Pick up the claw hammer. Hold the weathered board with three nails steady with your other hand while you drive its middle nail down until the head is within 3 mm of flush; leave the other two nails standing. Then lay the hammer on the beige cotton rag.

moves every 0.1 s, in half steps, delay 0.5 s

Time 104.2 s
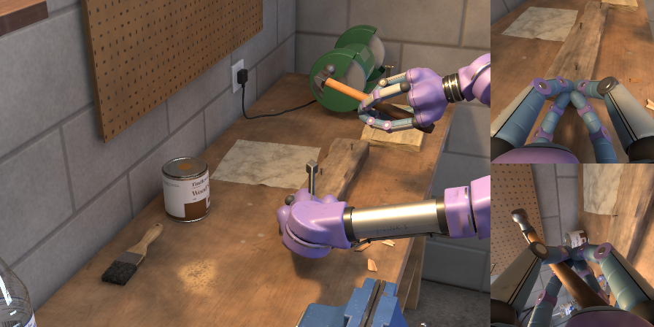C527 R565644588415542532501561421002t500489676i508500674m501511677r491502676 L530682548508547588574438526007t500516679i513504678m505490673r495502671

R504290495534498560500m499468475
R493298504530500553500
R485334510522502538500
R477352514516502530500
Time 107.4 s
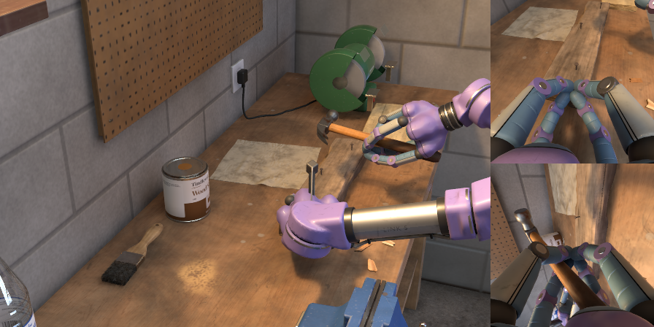C527 R568660587419552529507557418002t500489677i508500674m501511677r491502676 L530682548508547588574438526007t500516679i513504678m506490673r495502670

hold
Lr489496506
hold
hold
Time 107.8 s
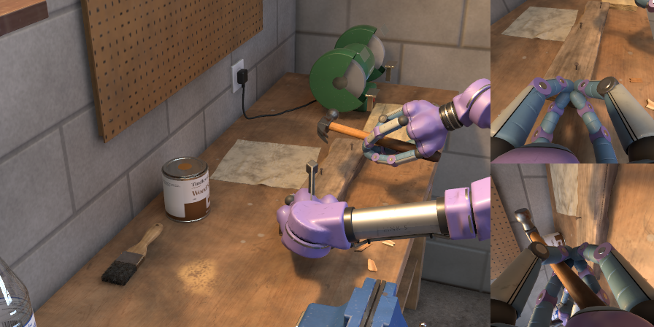C527 R568660587419551529507557418002t500489676i508500674m501511677r491502676 L530682548508547588574438526007t500516679i513504678m506490673r495502670

hold
hold
hold
hold
hold
hold
Rr529497477
hold
hold
hold
hold
Rr530497477
hold
hold
Lr489497506
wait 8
R491438508507500512500
R481380515513500520500
R477350520513500525500
R482382520511500520500
R502522507499500498500
R521672494485500473500r530496477
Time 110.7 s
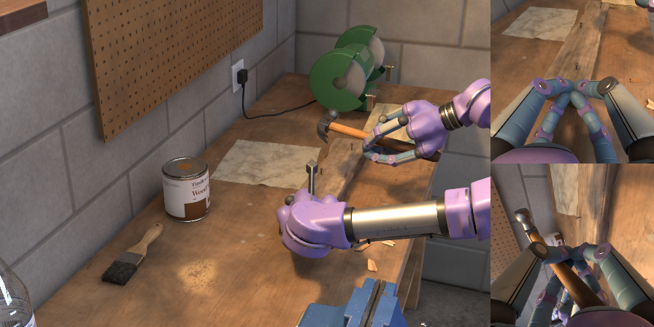C527 R567660587419551529507557418002t500489676i508500674m501511677r491502676 L530682548508547588574438526007t500516679i513504678m506490673r495502670

R519742493472502452500r530497477 Lm495494504r488497506
R504732499467500442500
R496710505466500440500
R501570504488500478500
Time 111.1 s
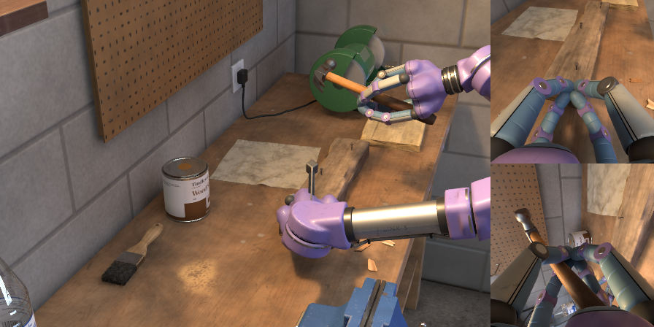C527 R563633591413538532499563422002t500489677i508500674m501511677r491502676 L530682548508547588574438526007t500516679i513504678m506490673r495503670

R504398499517500528500r529499477
R506298493533498558500r529499478 Li498499499
R498300499532500553500 L508520502
R489328507524500540500
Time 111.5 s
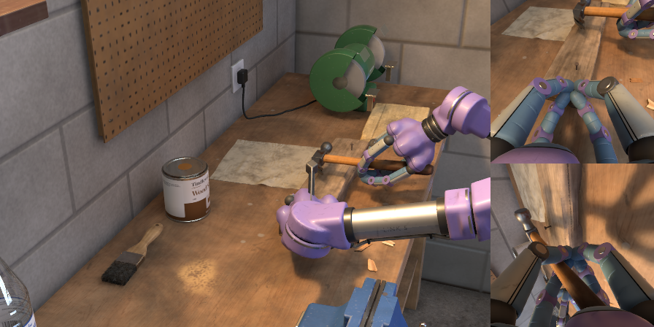C527 R566683589434572520518542411002t500489677i508500674m501511677r491501676 L530682548508547588574438526006t500516679i513504678m505490673r495503670

R480350511518500530500
R480364511515500525500
R498488501503502505500
R521648494487502480500
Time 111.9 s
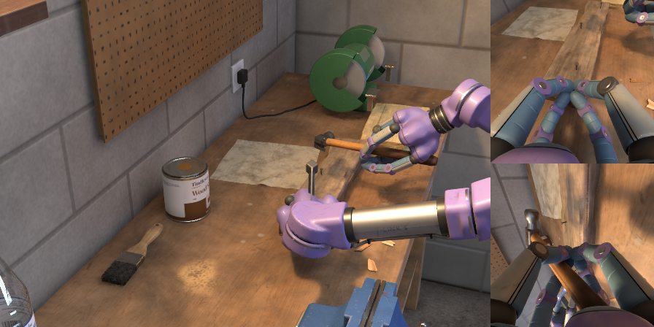C527 R567668589425561525512550414002t500489677i508500674m501511677r492502676 L530682548508547588574438526006t500516679i513504678m506490673r495502670

R523736492475500457500
R509736498466500444500
R496724505464500437500
R496604505482500468500
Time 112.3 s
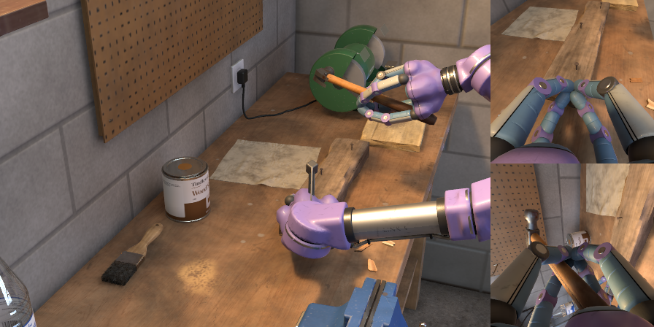C527 R563632591413538532499563422002t500489677i508500674m501511677r491501676 L530682548508547588574438526006t500516679i513504678m506490673r495502670

R504428499513500520500
R508310494532498555500
R501300498532500553500
R489322507524500540500
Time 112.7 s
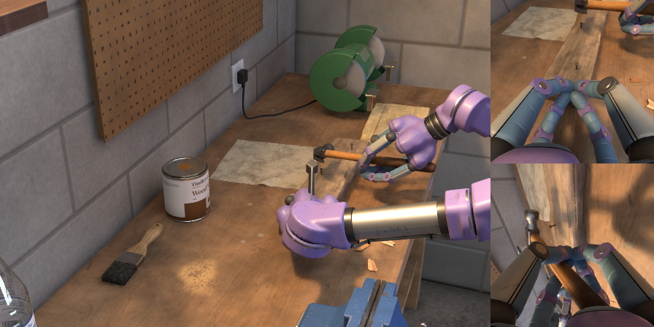C527 R567681589432570521517543411002t500489677i508500674m501511677r492502676 L530682548508547588574438526006t500516679i513504678m506490673r495503670

R482346511518500530500
R480354511517500528500
R493458502505502510500
R514620494490502485500
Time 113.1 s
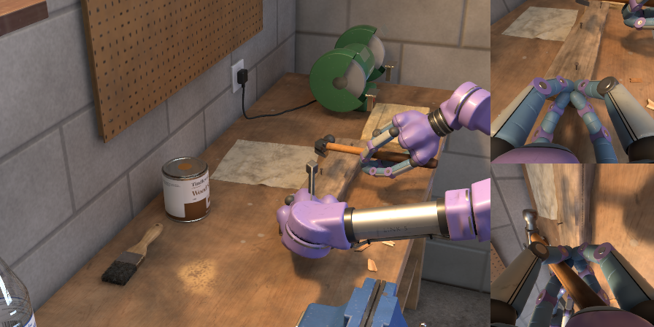C527 R567671589426562525513550414002t500489677i508500674m501511677r492502676 L530682548508547588574438526006t500516679i513504678m506490673r495502670

R523728494476500460500
R513740498468500447500
R498728506464500437500
R496638505477500458500
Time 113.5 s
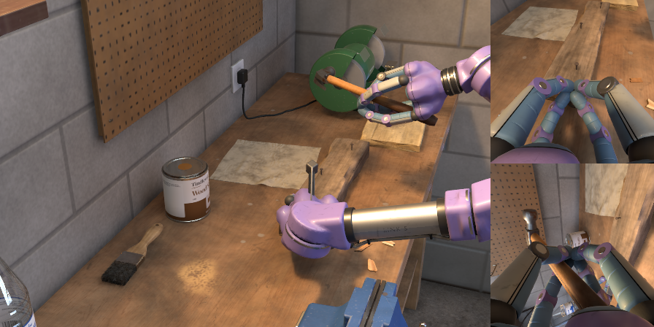C527 R563632590413538532499563422002t500489677i508500674m501511677r492502676 L530682548508547588574438526006t500516679i513504678m506490673r495502670

R502462501505500510500
R508328494529498550500r528499478
R503294497534498556500
R490314505526500545500
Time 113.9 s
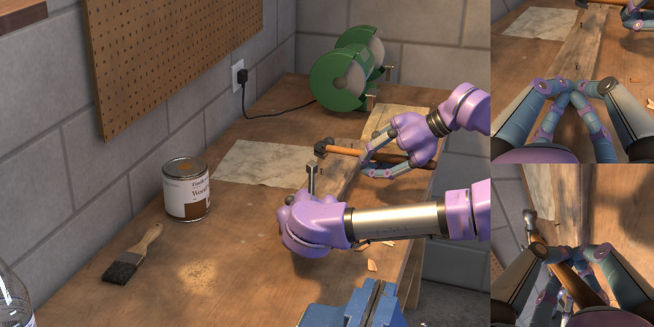C527 R567672589427563524513549414002t500489677i508500674m501511677r492502676 L530682548508547588574438526006t500516679i513504678m506490673r495502670

R483344509519502533500r529498478
R480354511516502530500
R491428503508500515500
R513588498493500488500
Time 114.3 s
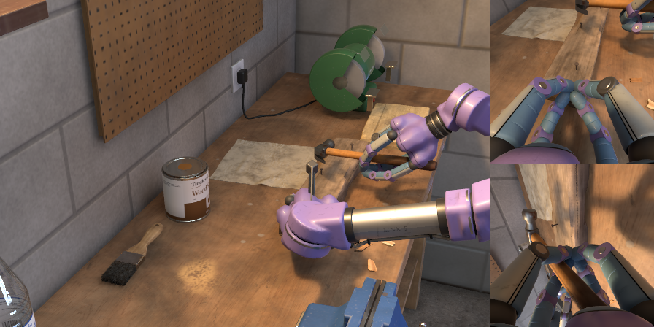C527 R567667589424560525512551415002t500489677i508500674m501511677r492502676 L530682548508547588574438526006t500516679i513504678m506490673r495502669

R523712492479500465500
R516742496469500449500
R499728502466500440500
R496666507473500450500
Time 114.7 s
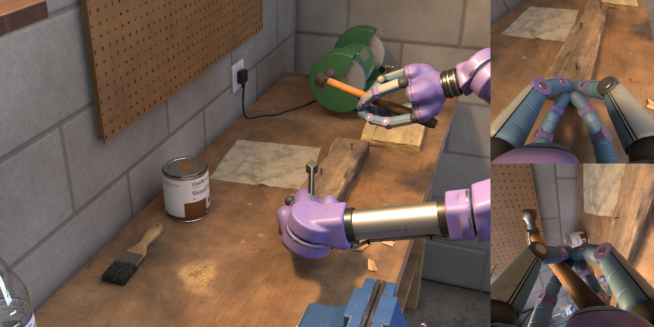C527 R563633591413538532499563422002t500489677i508500674m501511677r492502676 L530682548508547588574438526006t500516679i513504678m506490673r495502669

R501498502501500498500
R506348495525498543500
R508310494532500555500
R502378501522500538500
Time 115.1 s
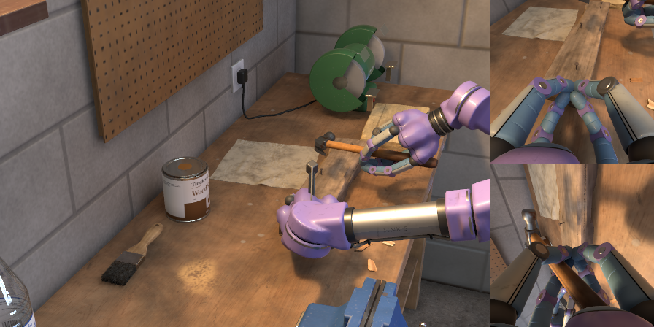C527 R567676589429566523515546413002t500489677i508500674m501511677r492502676 L530682548508547588574438526006t500516679i513504678m506490673r495502669

R501460502
hold
hold
hold
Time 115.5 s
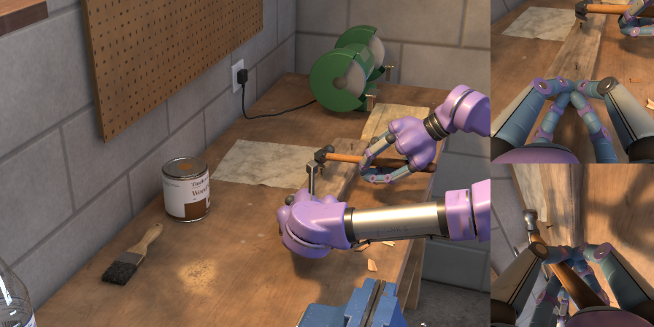C527 R567676589429567523516546413002t500489677i508500674m501511677r492502676 L530682548508547588574438526006t500516679i513504678m506490673r495502669

hold
hold
hold
hold
hold
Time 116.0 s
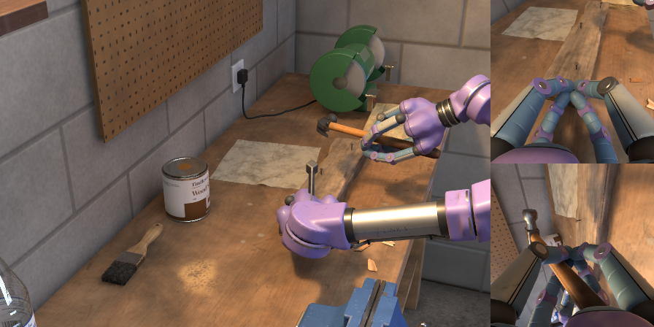C527 R567660589420553528508556417002t500489677i508500674m501511677r492502676 L530682548508547588574438526006t500516679i513504678m506490673r495502669

hold
hold
hold
hold
hold
hold
hold
Rr529497478
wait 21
R493440504505500510500
R486380506509500517500
R481352507510500522500
R485384508508500515500
R496528501498500493500
R504682495484502470500
R505750497472502452500
R499736504468500445500
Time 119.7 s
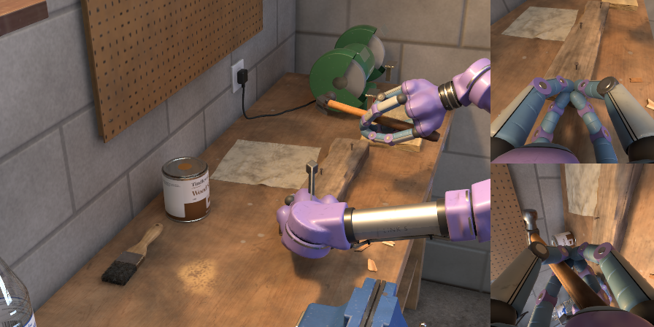C527 R565644590416546530504559419002t500489677i508500674m501511677r492502676 L530682548508547588574438526006t500516679i513504678m506490673r495502669

R496682505472500452500
R500518500497500495500
R507362496522498538500r528499478
R507298496530498553500 Li498499499
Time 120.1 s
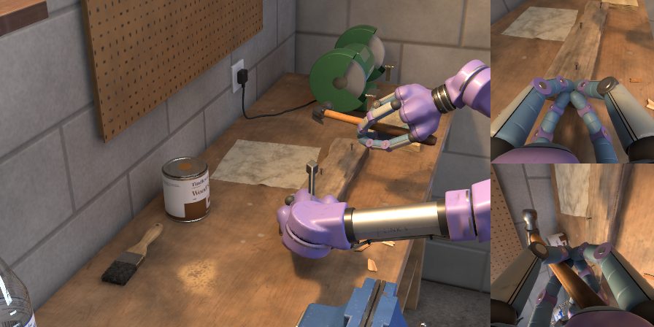C527 R564652590420554528508555417002t500489677i508500674m501511677r492502676 L530682548508547588574438526006t500516679i513504678m506490673r495502669

R499312504526500545500
R496338507519502533500
R494350507515500527500
R495418503
